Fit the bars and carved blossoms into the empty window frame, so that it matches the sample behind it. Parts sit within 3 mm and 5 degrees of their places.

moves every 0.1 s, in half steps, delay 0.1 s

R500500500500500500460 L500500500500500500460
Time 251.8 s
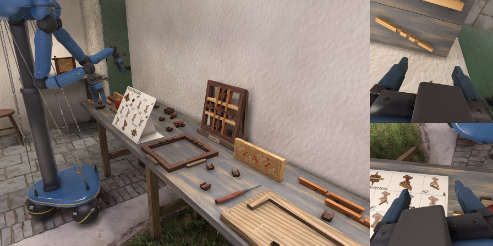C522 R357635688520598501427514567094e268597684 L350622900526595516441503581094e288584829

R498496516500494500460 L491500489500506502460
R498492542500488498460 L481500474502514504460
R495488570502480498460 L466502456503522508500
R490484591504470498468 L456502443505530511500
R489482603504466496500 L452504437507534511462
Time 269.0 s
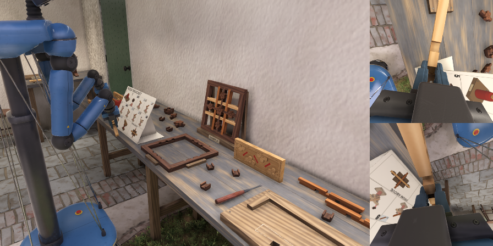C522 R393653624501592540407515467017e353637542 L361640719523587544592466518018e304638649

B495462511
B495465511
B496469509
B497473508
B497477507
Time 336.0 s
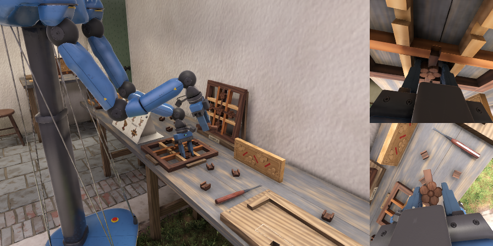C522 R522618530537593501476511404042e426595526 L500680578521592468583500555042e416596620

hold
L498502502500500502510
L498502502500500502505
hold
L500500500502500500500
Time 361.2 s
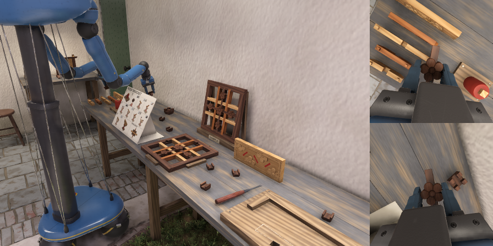C522 R428640766514595528591477534042e382598680 L332641830516593534583506445042e288592738

R465500492503488495500
hold
L500500500
hold
hold
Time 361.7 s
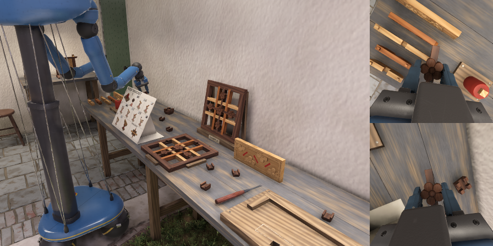C522 R420641764515594532586472543042e377601674 L332641830516593534583506445042e288592738

hold
hold
L500498497
hold
hold
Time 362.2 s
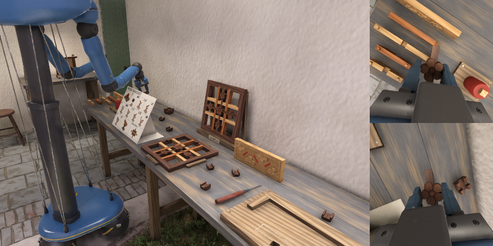C522 R420641764515594532586472543042e377601674 L332641830516593534583506445042e288592738

hold
B500498498
B499494494
B498488488
B496482482
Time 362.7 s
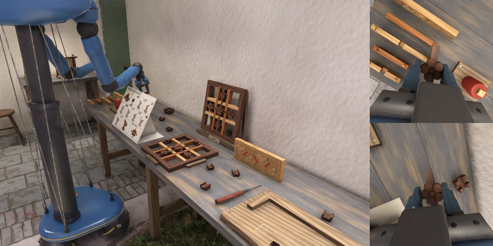C522 R422641762515594532586472542042e378601673 L335641829517593534582505444042e290592737

B495475476
B494470470
B492465464
B491460459
B490456456
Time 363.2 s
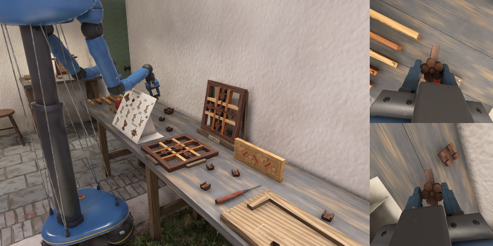C522 R447641738519594530591472532042e391601657 L368641815521593532576506435042e310592730

B489453452
B488450448
B488448445
B487446444
B487444443
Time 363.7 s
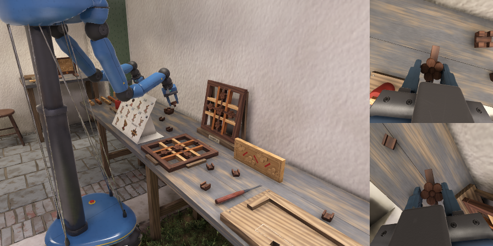C522 R482641691524594526595472513042e411601623 L419641781526593527561506421042e345592710

B487444443
B487444442
B486446444
B487447446
B488449447
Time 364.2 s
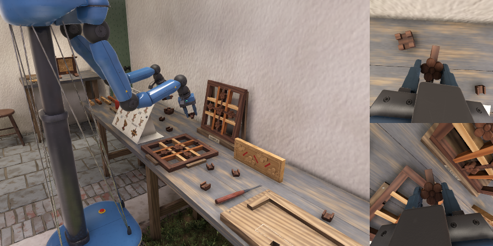C522 R510641631529594520596472492042e426601580 L468641732531593521543506410042e380592679

B489452450
B490456454
B491460459
B493464464
B494469468
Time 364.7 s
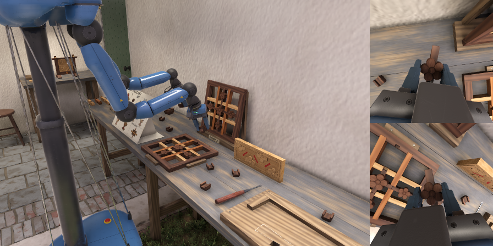C522 R522641578532594515593472475042e431601542 L499641686535593515526506404042e404592648

B495475474
B496481480
B497487486
B498492492
hold
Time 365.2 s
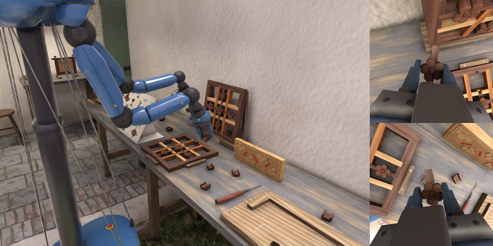C522 R524641554533594512591472468042e430601523 L510641663536593512518506402042e413592631

hold
hold
hold
hold
hold
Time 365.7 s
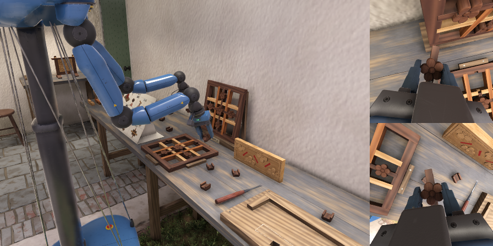C522 R524641554533594511590472468042e430601522 L510641664536593512518506402042e413592630

hold
hold
hold
L498508480500496500500
L497520455498490500500
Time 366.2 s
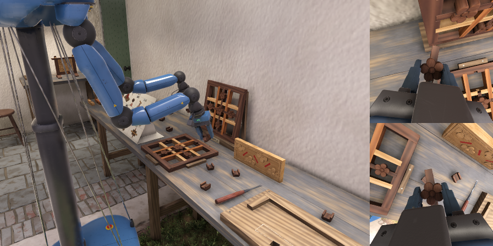C522 R524641554533594512590472468042e430601522 L510641663536593512519506402042e414592630

L493530431498484500500
L493534415498482500500
L493536409498480502500
L493538409496480502500
L491540409496480500500
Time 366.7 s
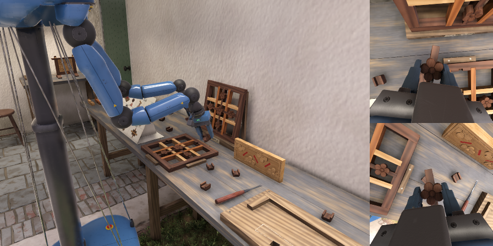C522 R524641554533594512590472468042e430601522 L508651639532593516536504407042e410595620

L491540411496480500500
L493540415496480500500
L492542419498482502500
L495548429498484502500
L496552441498488500500
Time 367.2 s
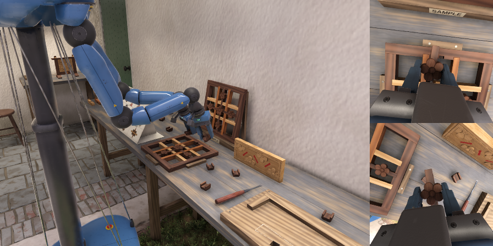C522 R524641554533594512590472468042e430601522 L507662618529594519551502414042e410595612

L496548463498492500500
L497538486
L500520496
hold
hold
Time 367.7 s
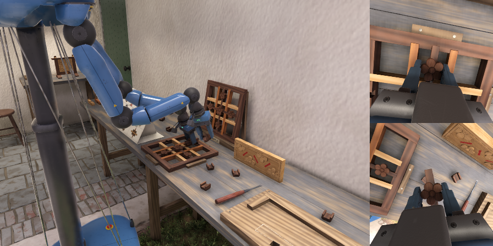C522 R524641554533594512590472468042e430601522 L506672611528594520555501417042e414593609

hold
L500510500502500496500
L502522500505500492500
L500524500
L498518500
L498510498
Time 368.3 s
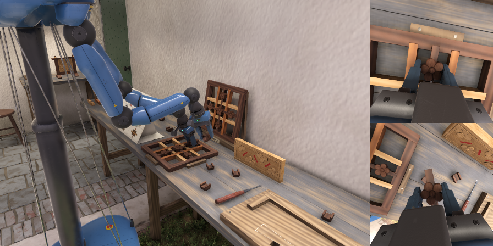C522 R524641554533594512590472468042e430601522 L506676611531593522555501417042e414593608

L494504497
L496502498498500502500
L498506500498500504500
L500512500498500504500
L500514502498500504500
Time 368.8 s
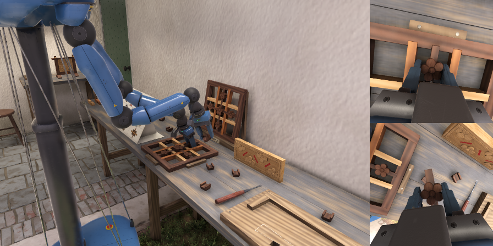C522 R524641554533594512590472468042e430601522 L506678611530593521555501417042e415592608

L500508502
hold
hold
L500502500500500500510
L500502500500500500505
hold
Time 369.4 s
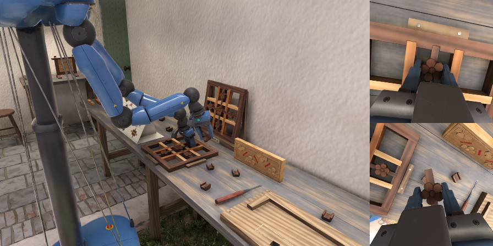C522 R524641554533594512590472468042e430601522 L506680611529594520555501417042e417591608

hold
hold
hold
R491502511502496500500 L500484500
R477508530504488502500 L500456500
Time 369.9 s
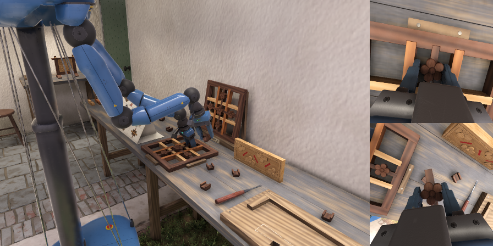C522 R524641554533594512590472468042e430601522 L506680611528594520555501417047e418591608

R461516550504478504500 L495434514
R449522567505470507500 L484422535498500500500
R440526578507468509500 L476428560496500498540
R437526582507466511500 L467448581496500498540
R439526582507466511500 L462466595494500497540
